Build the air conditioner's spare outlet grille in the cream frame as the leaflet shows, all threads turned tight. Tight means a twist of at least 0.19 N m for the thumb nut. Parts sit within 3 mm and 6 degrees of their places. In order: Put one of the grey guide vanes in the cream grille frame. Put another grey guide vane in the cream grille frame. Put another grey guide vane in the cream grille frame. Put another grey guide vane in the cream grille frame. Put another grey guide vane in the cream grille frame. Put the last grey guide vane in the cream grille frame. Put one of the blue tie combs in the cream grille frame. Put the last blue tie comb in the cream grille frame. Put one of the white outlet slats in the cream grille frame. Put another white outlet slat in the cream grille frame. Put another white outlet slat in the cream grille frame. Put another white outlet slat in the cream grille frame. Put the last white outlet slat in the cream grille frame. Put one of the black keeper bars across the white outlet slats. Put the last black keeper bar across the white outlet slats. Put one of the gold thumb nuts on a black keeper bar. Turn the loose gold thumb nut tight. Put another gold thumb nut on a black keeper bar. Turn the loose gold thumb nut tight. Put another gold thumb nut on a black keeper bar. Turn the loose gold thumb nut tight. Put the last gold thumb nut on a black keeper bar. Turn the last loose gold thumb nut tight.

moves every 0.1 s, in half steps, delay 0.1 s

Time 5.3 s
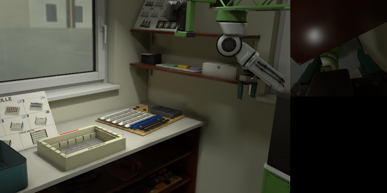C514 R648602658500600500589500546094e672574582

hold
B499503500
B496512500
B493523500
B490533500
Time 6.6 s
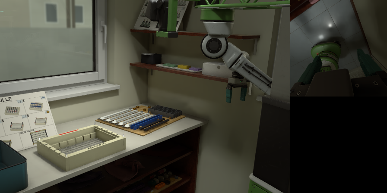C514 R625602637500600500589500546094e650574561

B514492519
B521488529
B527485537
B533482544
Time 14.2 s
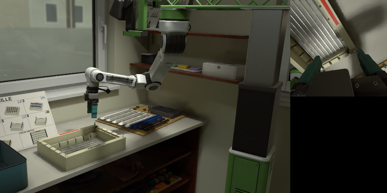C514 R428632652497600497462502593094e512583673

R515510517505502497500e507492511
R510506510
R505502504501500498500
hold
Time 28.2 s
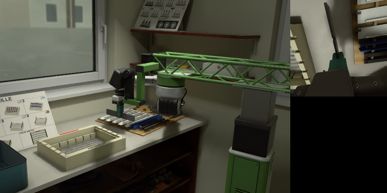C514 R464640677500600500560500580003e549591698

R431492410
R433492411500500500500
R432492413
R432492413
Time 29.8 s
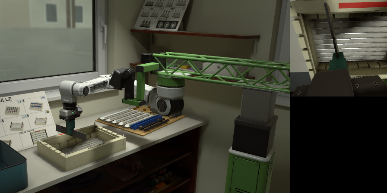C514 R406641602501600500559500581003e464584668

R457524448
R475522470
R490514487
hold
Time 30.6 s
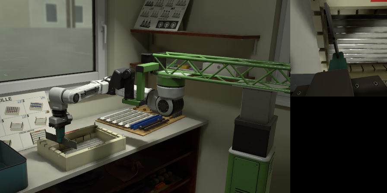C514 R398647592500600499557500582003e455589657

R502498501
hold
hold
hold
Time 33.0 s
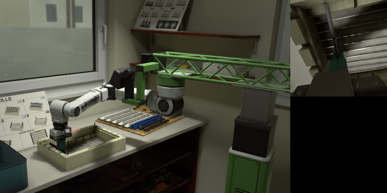C514 R399663592500600501571500571003e454596657

Re500504500
R502502501
hold
hold
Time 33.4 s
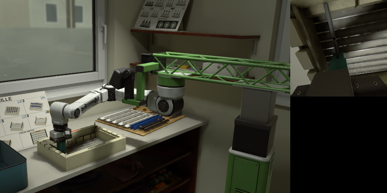C514 R399665592500600501571500571003e454597657

R500500500500500500511
hold
hold
hold
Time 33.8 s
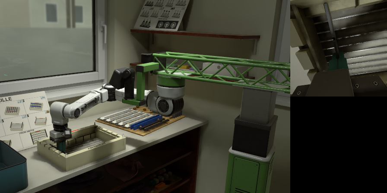C514 R399665592500600500571500571010e454598657

hold
hold
hold
hold
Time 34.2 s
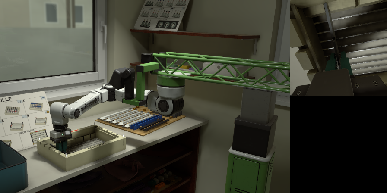C514 R399665592500600500571500571014e454598657

R502478501
R502458501
R505442507
R512438514e513462516
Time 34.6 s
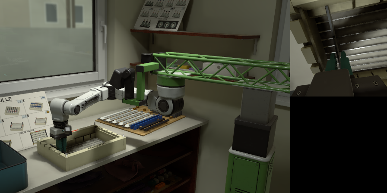C514 R399659592500600500571500571014e454595657

R530438539e531456538
R547446566e549460557
R559460583500498500500
R566472588
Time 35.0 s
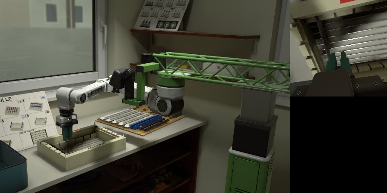C514 R406647602499600501571500571014e461587665

R569482590501498498500
R569488590e586490568
R568494592501498498500e591490562
R568498592e598498560
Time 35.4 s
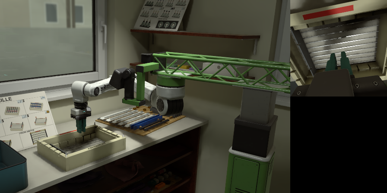C514 R420644621499600501570500572014e478585681

R568502592498498499500e599508553
R568504592e605506548
R568506592501498498500
R569506590501496498500
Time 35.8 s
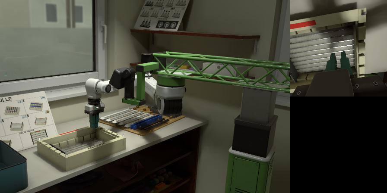C514 R434644641499600500569500573014e499586693

R568508592
R568510592500498500500
R566510591500498500500e611510511
R567510589e603504502
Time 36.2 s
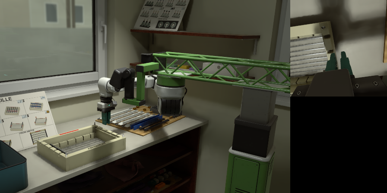C514 R449646660499600500567500574014e523589699

R569512590501498498500
R569512590501496498500
R568514592
R566514591500498500500
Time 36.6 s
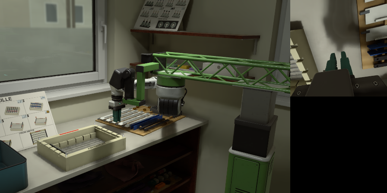C514 R463649679500600501565500576014e545591698

R567514589500498500500e579510481
R569512590e570508479
R568512592503498500500e566508478
R569514590501496498500e555510479
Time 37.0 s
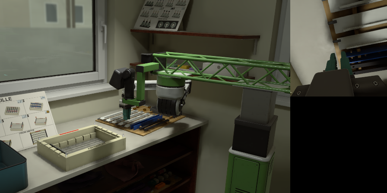C514 R477652699500600500564500576014e562595695

R569512590e549512480
R569512590500498500500e543512481
R569510590e536508483
R570510589500498500500e531502484
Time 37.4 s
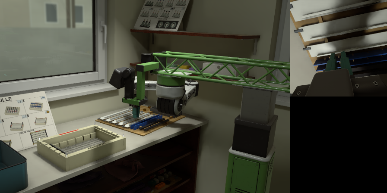C514 R492654718500600500563500578014e572597690

R570510589
R570508589503498500500
R570506589
R571504587e503500500
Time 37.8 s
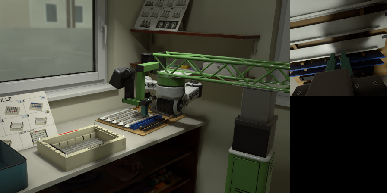C514 R506656737500600501562500579014e577599688

R573500586e499496502
R574496584e493496505
R577494584e487498507
R575492580e480494509
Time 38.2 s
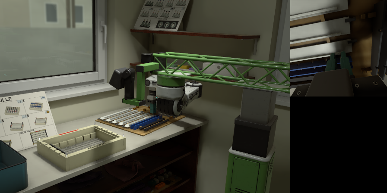C514 R522657755500600501562500579014e577599688

R567492571e476496514
R555494559501502498500
R541498545
R528500532
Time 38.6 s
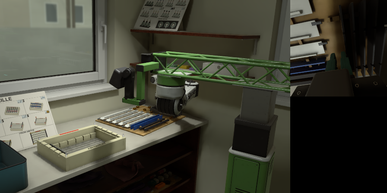C514 R536655769500600500562500578014e572598690

R515500517
hold
R500500500
hold
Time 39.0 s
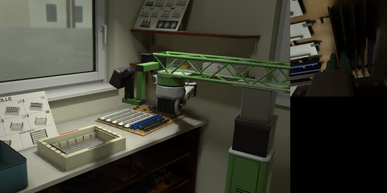C514 R538656772500600501562499578014e570598692

R500502500
R500510500499500502500
R500522500
R498528499
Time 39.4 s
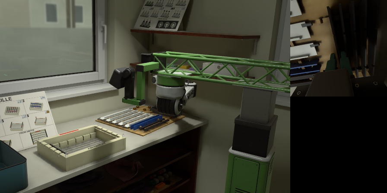C514 R538657773500600500562500578014e569599692

R498528499
R501526498e502506501
R501522498
R500510500
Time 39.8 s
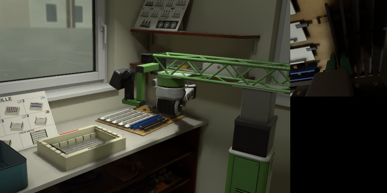C514 R538664772500600500562500578014e569602692

hold
hold
R501500498500500500486
hold
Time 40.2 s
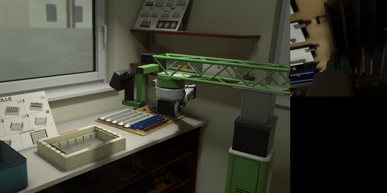C514 R538664772499600500562500578014e569602692

hold
hold
hold
hold
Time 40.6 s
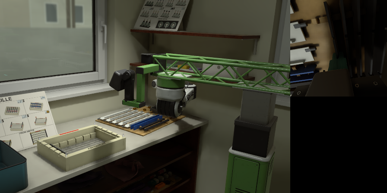C514 R538664772499600500562500578004e570602692

hold
hold
R500482500e498486503
R500468500
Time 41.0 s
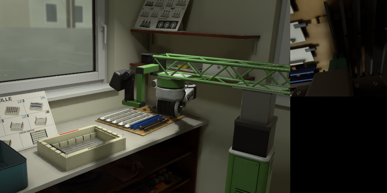C514 R538664772499600500562500578003e570602692

R495466496
R488480486
R472478468500498500500
R459480449
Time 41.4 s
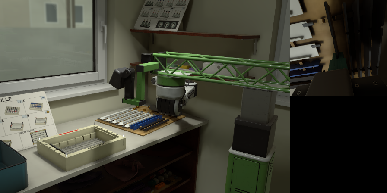C514 R537658770500600501562500578003e571599691

R452480439498496499500
R447480432e525478484
R439478426499496502500e523474487
R434476419499494502500e520482488
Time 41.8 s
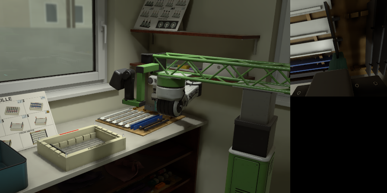C514 R526654757500600501560499580003e577596688

R430474414e515484491
R428482410e507486495
R428478410500498500500e497482500
R428480410e493482502
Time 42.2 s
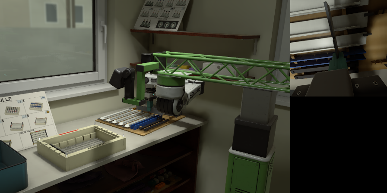C514 R512649739500600501558499581003e580592686

R427480409497498500500e484482508
R427482409
R427484409
R428486410
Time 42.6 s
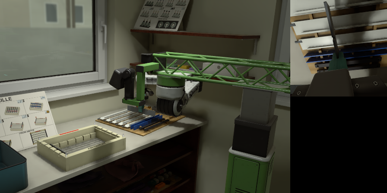C514 R496646720500600500557500582003e577589687

R428486410e461480517
R430486408
R430486408
R428488407499502502500
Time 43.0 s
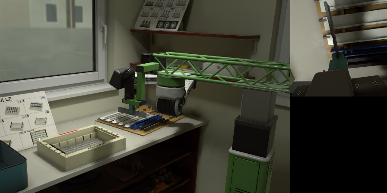C514 R482643700500600500557500582003e568586691

R428486410e428478520
R430488408500502500500
R430488408
R430490408
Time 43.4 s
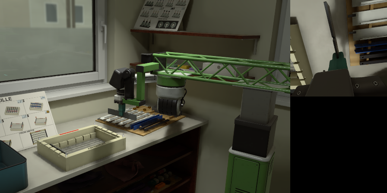C514 R467640681500600500559500581003e553582695

R430490408499502502500e403480507
R430492408e398478500
R430492408
R430494408
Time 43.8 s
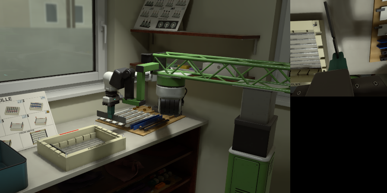C514 R452639661500600500560500580003e533577697

R431496407
R431498407e387488475
R431500407e386490466
R431502407e391492460
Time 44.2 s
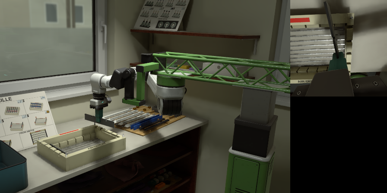C514 R437638642500600500559500580003e509575694

R432506405
R432508405
R434514407500498500500
R435518408e406510438
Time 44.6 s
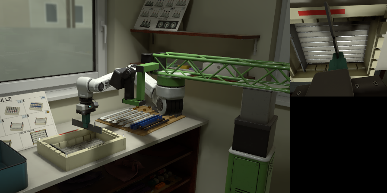C514 R422640622500600500559500580003e486575684

R438520410499496502500e416510436
R444520420e428516440
R458522441e448518453
R473520463
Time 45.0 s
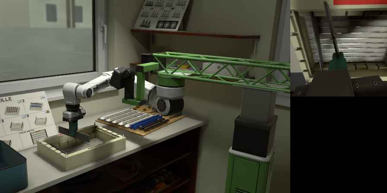C514 R410644604500600500558500582003e467578670

R490512484
hold
R500498500
hold
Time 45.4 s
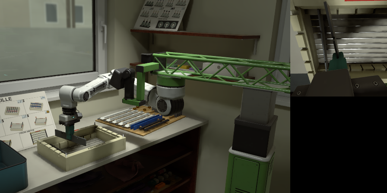C514 R408646600500600500558501582003e463580666

hold
hold
R500508500
R500516500
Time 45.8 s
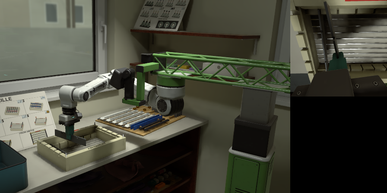C514 R408646600500600500558501582003e463580666

R501520498
R501518498501504498500
R500516500501508498500
R500512500500510500500
